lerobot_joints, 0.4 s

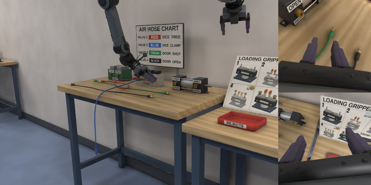R joints -48 20 -25 144 25 -49 165, 274 -158 1206, 65 16 -75, 31 -95 6, 94. L joints 20 52 -93 58 7 43 -148, 294 332 929, 26 -75 -60, -94 -33 0, 34. Torso joints 772. Base. Camera -1043 -644 1230, 76 62 -22, 62 -78 -4
{"right_j1.pos": -47.8, "right_j2.pos": 20.1, "right_j3.pos": -25.2, "right_j4.pos": 143.7, "right_j5.pos": 24.7, "right_j6.pos": -48.8, "right_j7.pos": 164.6, "right_grip.pos": 100, "left_j1.pos": 20.3, "left_j2.pos": 52.4, "left_j3.pos": -93.0, "left_j4.pos": 58.4, "left_j5.pos": 7.0, "left_j6.pos": 42.6, "left_j7.pos": -148.4, "left_grip.pos": 36, "t1.pos": 772.3, "forward.pos": 0.0, "left.pos": 0.0, "turn_left.pos": 0.0}

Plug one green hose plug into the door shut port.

{"right_j1.pos": -47.8, "right_j2.pos": 20.1, "right_j3.pos": -25.2, "right_j4.pos": 143.7, "right_j5.pos": 24.6, "right_j6.pos": -48.8, "right_j7.pos": 164.7, "right_grip.pos": 100, "left_j1.pos": 23.6, "left_j2.pos": 49.7, "left_j3.pos": -97.9, "left_j4.pos": 56.4, "left_j5.pos": 4.2, "left_j6.pos": 45.0, "left_j7.pos": -152.6, "left_grip.pos": 36, "t1.pos": 772.3, "forward.pos": 0.1, "left.pos": 0.0, "turn_left.pos": 0.0}
